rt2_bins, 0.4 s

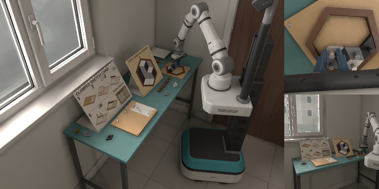R 348 -388 31, 0 0 -100, 70 71 0, 20. Base. Camera 413 1506 1231, 10 -77 -63, -99 -12 -1

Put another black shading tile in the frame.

0 131 132 154 128 128 129 208 128 128 128
